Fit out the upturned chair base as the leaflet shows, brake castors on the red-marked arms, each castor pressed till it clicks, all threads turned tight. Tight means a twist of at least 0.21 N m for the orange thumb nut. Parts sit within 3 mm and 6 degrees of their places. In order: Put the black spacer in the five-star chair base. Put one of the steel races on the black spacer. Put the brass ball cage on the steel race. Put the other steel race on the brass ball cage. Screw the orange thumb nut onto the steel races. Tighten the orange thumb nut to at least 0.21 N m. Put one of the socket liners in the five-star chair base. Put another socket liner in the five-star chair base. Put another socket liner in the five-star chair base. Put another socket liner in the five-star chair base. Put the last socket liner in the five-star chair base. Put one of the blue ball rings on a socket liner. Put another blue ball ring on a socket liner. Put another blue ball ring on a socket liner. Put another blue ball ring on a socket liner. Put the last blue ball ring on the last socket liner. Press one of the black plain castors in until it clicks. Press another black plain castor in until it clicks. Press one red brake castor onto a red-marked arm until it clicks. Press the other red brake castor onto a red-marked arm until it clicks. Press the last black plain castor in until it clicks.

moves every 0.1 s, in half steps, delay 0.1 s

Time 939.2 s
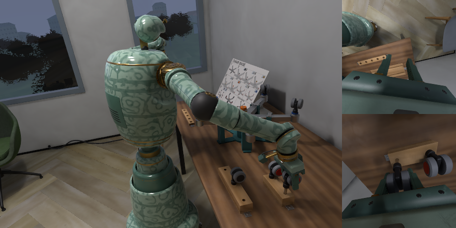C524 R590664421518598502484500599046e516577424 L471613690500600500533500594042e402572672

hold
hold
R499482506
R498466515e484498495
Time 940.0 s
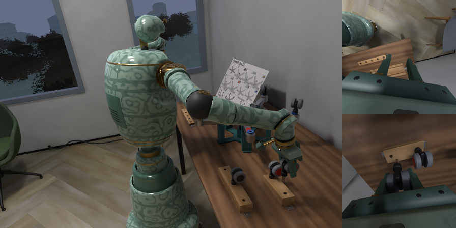C524 R590653429518598502484501599046e512574422 L471613690500600500533500594042e402572672

R493450601e506486501
R491454604502498501500e514492504
R490456606e522492506
R490460606e533490511
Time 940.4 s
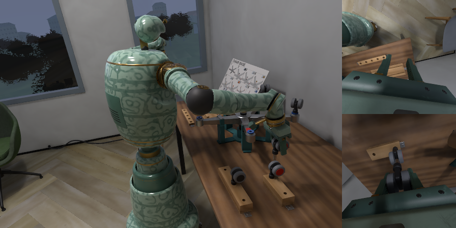C524 R589643449518598502484501599046e513570423 L471613690500600500533500594042e402572672

R489462608e539494512
R488466609e550498518
R486468608501498498500
R484472607
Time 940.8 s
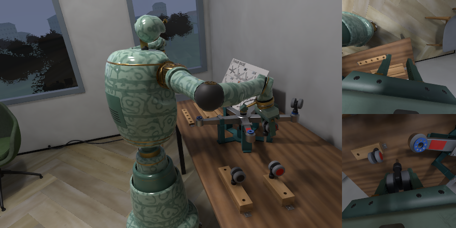C524 R587634471518598503484501599046e521569425 L471613690500600500533500594042e402572672

R484472607
R483472609
R482472608
R480472607
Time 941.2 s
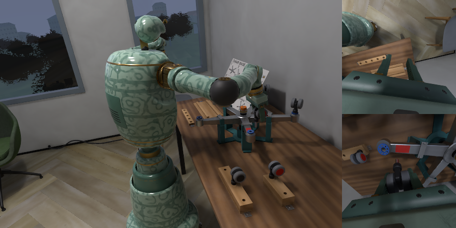C524 R584629494519598503483501598046e535569432 L471613690500600500533500594042e402572672

R480472607
R481470605e577502577
R479470604
R479468604
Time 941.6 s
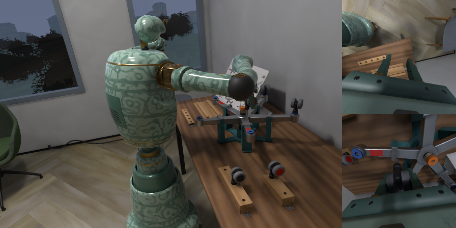C524 R581623517519598503483500598046e552571446 L471613690500600500533500594042e402572672

R476470607
R476472607501498498500
R476476607
R474480606
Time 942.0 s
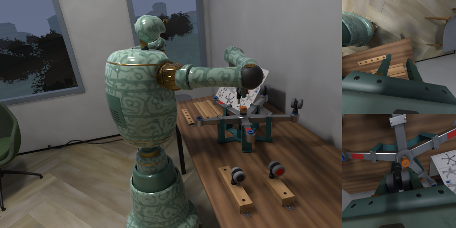C524 R577617540519598503482500598046e565569466 L471613690500600500533500594042e402572672

R471484606501500498500
R471488606
R470494608
R468500607
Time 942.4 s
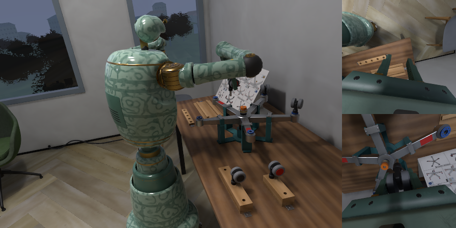C524 R571614562520598503482501598046e572565490 L471613690500600500533500594042e402572672

R468506607e493506608
R469510605
R470516601503498499500
R470524592
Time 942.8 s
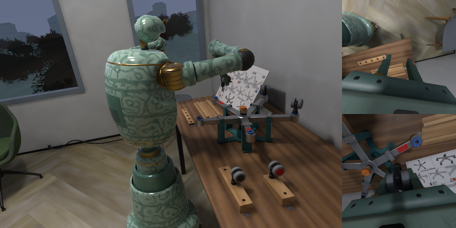C524 R565615585520598503482501598046e571564513 L471613690500600500533500594042e402572672

R478530568
R486536543
R496536519
R500532504
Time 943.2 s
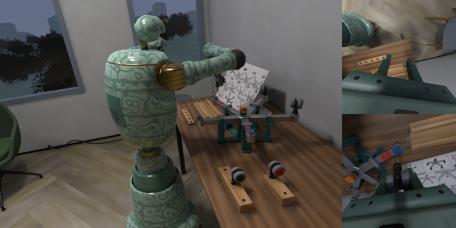C524 R560621601520598503482501598046e567568528 L471613690500600500533500594042e402572672

R501520498
R501508498
hold
hold
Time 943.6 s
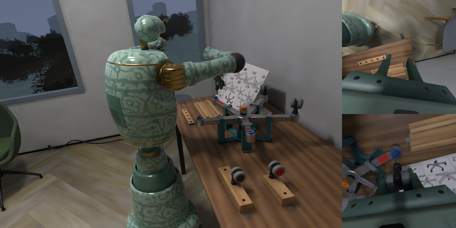C524 R560626601520598504482500598046e566571529 L471613690500600500533500594042e402572672

hold
R497500498
R494504499
R490506497
R490506497
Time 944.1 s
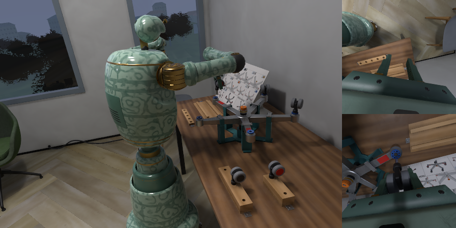C524 R560626601520598504482500598046e566571529 L471613690500600500533500594042e402572672

R490504497
R490506497
R488506497501500498500
R492506498
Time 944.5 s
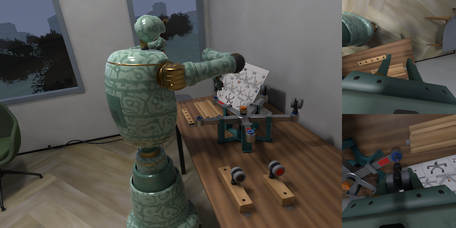C524 R558627601520598504482500598046e566572529 L471613690500600500533500594042e402572672

R497508498
R498510499
R498510499
R500510500
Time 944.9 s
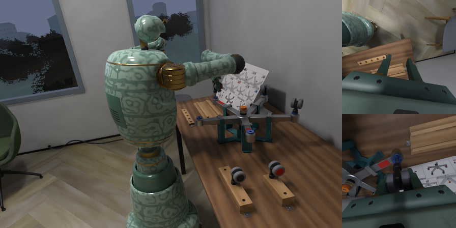C524 R557630601521598504482500598046e566573529 L471613690500600500533500594042e402572672

R500510500
R498510499
R498510499
R500510500
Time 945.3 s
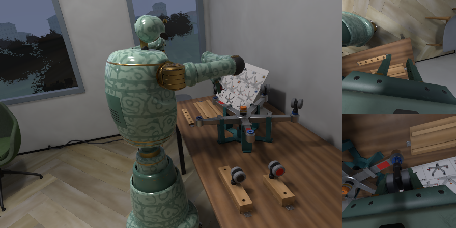C524 R557632601521598504482500598046e566575529 L471613690500600500533500594042e402572672

R500510500e499516502
R499510497
R499510497
R500510500
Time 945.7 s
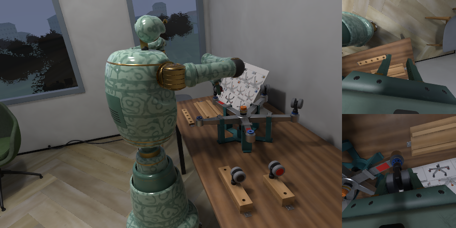C524 R557634601521598504482500598046e566577529 L471614690500600500533500594042e402572672

R500512500
R500510500
R500510500
R501512498
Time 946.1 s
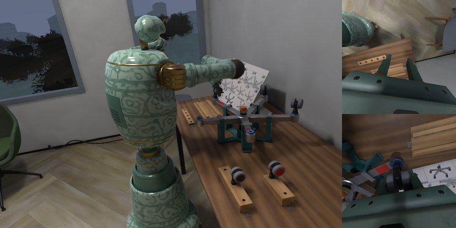C524 R557637601521598504482500598046e566579529 L471613690500600500533500594042e402572672

R501516498
R501520498
R501526498
R502500501
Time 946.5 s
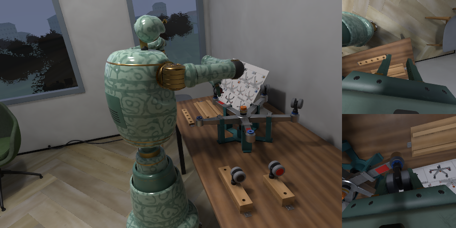C524 R557637601521598504482499598046e566579529 L470613690500600500533500594042e402572672

hold
hold
hold
hold
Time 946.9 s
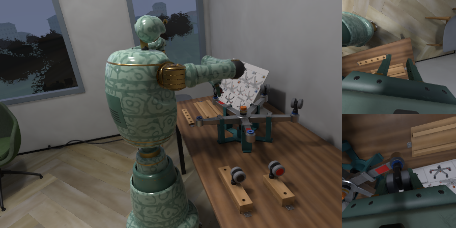C524 R557637601521598504482500598046e566579529 L471613690500600500533500594042e402572672

hold
R501498498
R501494498
R501490498
hold
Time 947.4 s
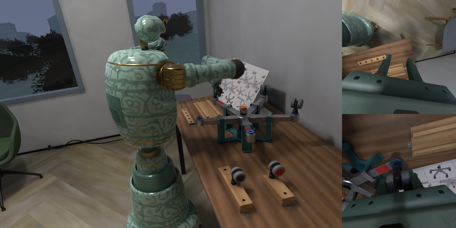C524 R557637601521598504482500598046e566579529 L471614690500600500533500594042e402572672

hold
R501494498500500500510
R501496498500500500516
hold
R500500500
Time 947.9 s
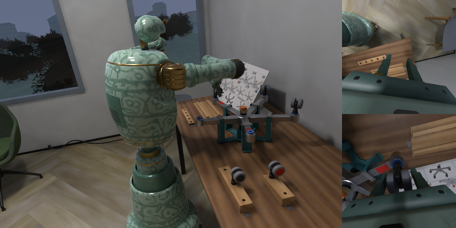C524 R557637600521598504482500598062e566578529 L471613690500600500533500594042e402572672

R500484500
R500462500
R498438499
R498424499
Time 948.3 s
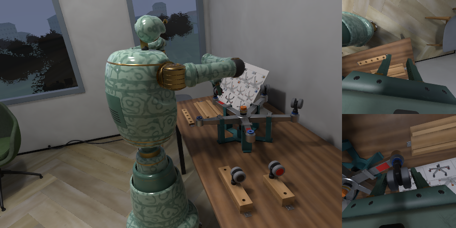C524 R557633601521598504482500598062e566576529 L471613690500600500533500594042e402572672

R502426489
R507438476499500502500
R519454449498500503500
R529468421e524486426
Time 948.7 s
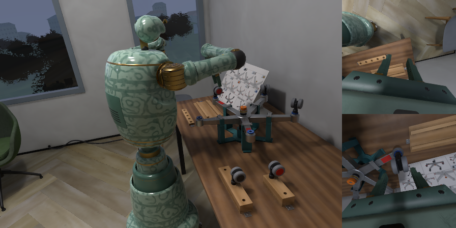C524 R558619598521598504482499598062e567566527 L471613690500600500533500594042e402572672

R535482402498500503500
R537492392497502505500
R536500389497502505500
R535508388497500505500
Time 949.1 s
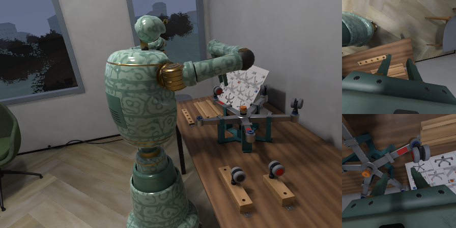C524 R564614580518598504482500598062e572564508 L471613690500600500533500594042e402572672

R533514387499500506500
R532520389e487528385
R530524388498502503500
R526526387497502505500
